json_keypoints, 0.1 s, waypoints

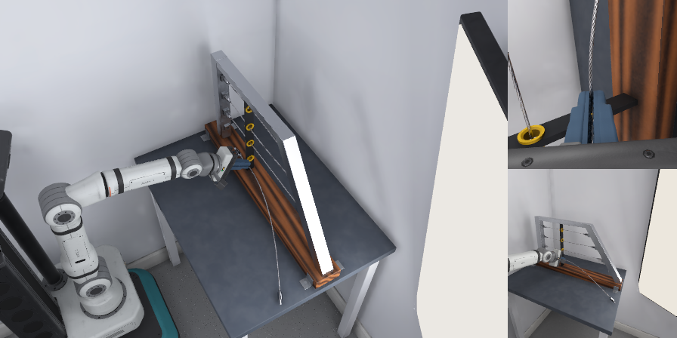R 646 -4 121, 86 2 -51, -51 0 -86, 2. Base. Camera 194 -910 1322, 30 56 -77, 88 -48 -1
{"arm": {"points": [542.4, -6.0, 181.6, 651.3, -4.2, 130.1, 639.9, -4.2, 110.9]}, "base": [0.0, 0.0, 0.000]}

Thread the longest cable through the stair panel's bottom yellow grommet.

{"arm": {"points": [550.0, -55.6, 182.2, 658.1, -53.6, 129.2, 647.7, -53.7, 111.8]}, "base": [-0.3, 0.0, 0.000]}
